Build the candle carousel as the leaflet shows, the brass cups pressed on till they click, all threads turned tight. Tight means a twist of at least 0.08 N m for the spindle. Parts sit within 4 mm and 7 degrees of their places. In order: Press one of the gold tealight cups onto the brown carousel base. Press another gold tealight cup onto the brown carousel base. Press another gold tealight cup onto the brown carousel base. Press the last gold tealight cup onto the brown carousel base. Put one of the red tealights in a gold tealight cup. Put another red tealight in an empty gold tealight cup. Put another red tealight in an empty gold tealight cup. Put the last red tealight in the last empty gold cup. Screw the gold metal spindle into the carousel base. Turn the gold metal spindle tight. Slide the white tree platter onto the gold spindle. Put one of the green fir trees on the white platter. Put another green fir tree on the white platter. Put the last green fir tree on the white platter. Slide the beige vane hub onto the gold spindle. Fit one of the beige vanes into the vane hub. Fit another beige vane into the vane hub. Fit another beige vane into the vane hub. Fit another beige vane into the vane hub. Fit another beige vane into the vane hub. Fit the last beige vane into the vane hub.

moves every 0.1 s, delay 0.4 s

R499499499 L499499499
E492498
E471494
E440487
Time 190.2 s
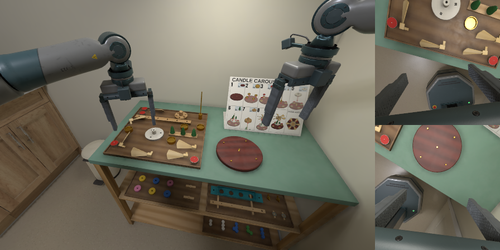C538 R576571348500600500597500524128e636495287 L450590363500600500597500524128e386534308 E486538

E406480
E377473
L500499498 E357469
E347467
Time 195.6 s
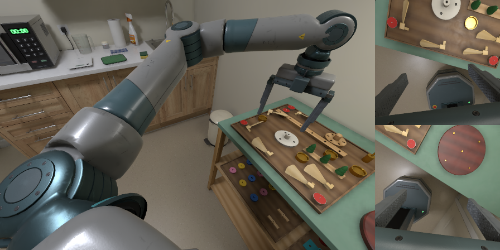C543 R619567257501600499577499436128e624481174 L579588349500600500577500436128e497532368 E540543

hold
R498498500 L497499500
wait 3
R498499499
hold
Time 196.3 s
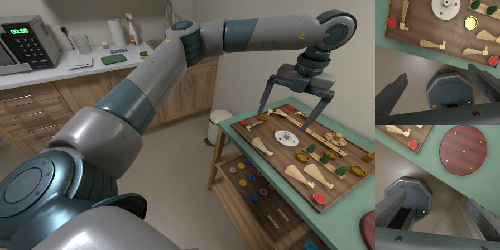C543 R617567257500600500577500436128e624481175 L579588349500600500577500436128e497532368 E540543

hold
B500501498
B501502492
B501505483
B502508473
B502511464
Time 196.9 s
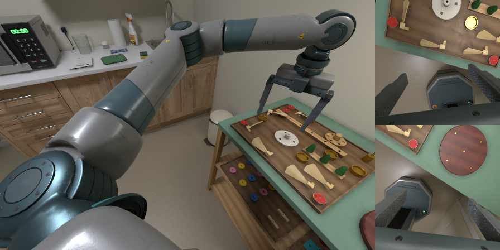C543 R617567257500600500577500436128e624481174 L579588350500600500577500436128e497532368 E540543

B503513456
B504515448
B505518440
B505520434
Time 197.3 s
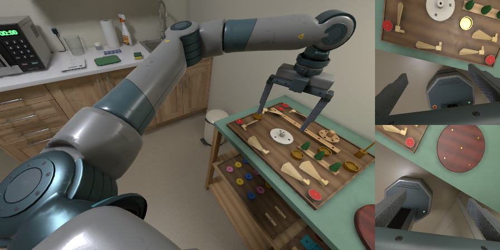C543 R617567257500600500577500436128e624481175 L579588350500600500577500436128e496532368 E540543

B506521428
B506522424
B507523420
B507524418
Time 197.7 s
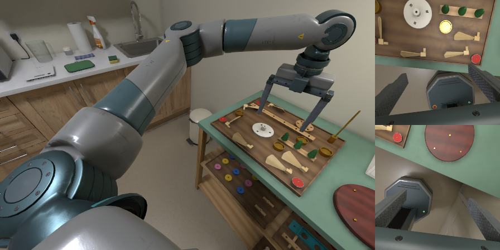C543 R617567257500600500577500436128e622481172 L579588350500600500577500436128e500532369 E540543

B507524416
B507524416
B507524416
B507524418
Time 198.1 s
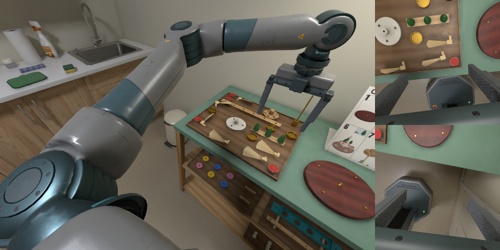C543 R617567257500600500577500436128e624481174 L579588350500600500577500436128e497532368 E540543

B506523421
B506522425
B506520430
B505519436
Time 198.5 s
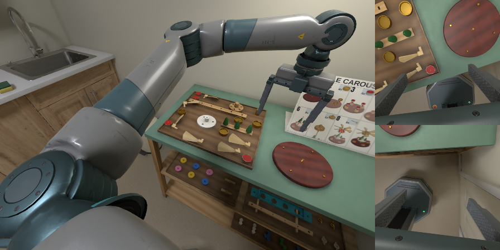C543 R617567257500600500577500436128e624481174 L579588350499600500577500436128e497532368 E540543

B504517442
B504515450
L498498499 B503512458
B502510467
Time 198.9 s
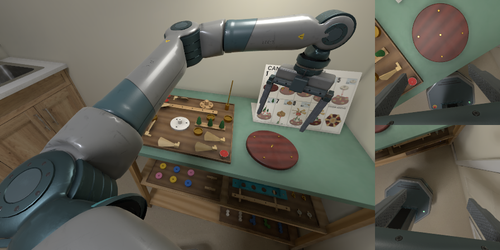C543 R617567257500600500577500436128e624481174 L579588350500600500577500436128e497532368 E540543

B502507475
B501504485
hold
hold
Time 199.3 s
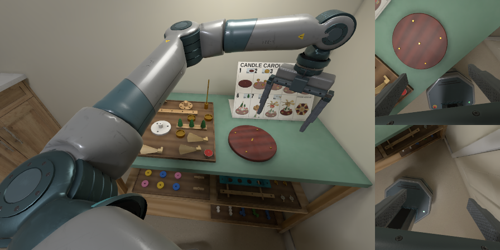C543 R617567257500600500577500436128e624481174 L579588349500600500577500436128e497532368 E540543

hold
hold
R499500501501501500500
R499502505504508502500
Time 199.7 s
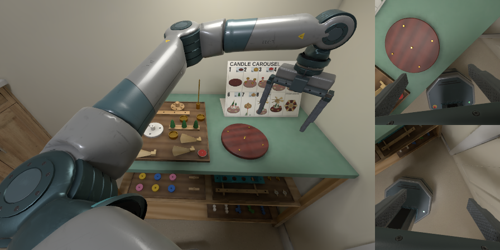C543 R617567257500600500577500436128e624481174 L579588349499600500577500436128e497532368 E540543

R499506510508517504500
R502511518514529507500
R506516524520538510500
R516519526527542512500
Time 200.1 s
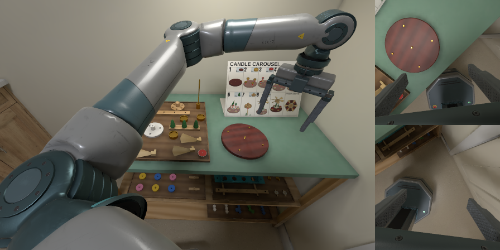C543 R617567258500600500576500435128e624481174 L579588349500600500577500436128e497532368 E540543

R527519525532542512500
R539517520538534510500
R546514515543526506500e515578427
R541510515547512501500e511586429
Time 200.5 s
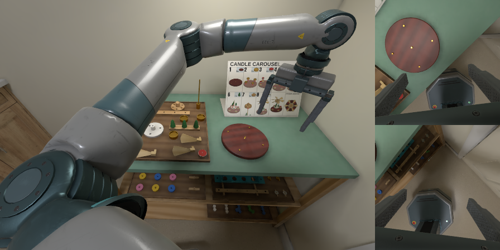C543 R619571264495598518550518415128e626484170 L579588349500600500577500436128e497532368 E540543

R529506519549499494500e507582444
R510503523543489488500e508572465
R493501524535485483500e511566482
R483501523528483482500e513567493
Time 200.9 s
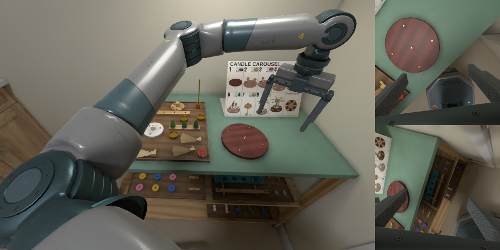C543 R632578271499581559513559420128e631501151 L579588349500600500577500436128e497532368 E540543

R479502520522485483500e513556500
R478504516517487487500e512534509
R475506513513489489500e512506516
R473508513511489491500e514482526
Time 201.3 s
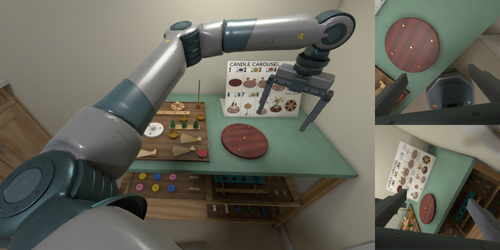C543 R637579278498548588526585454128e633527136 L579588350500600500577500436128e496532369 E540543

R470508514510489491500e516467536
R458510518508486493500e520457552
R444513521506482495500e523460565
R433514522504479497500e523466575
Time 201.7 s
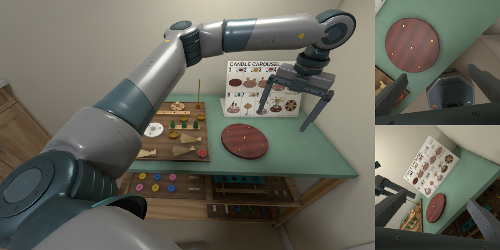C543 R629581284488527596547586482128e637542137 L579587350500600500577500436128e496532369 E540543

R428513522502477498500
R426511520500477499500
R426509519499476499500
R426507518497475498500
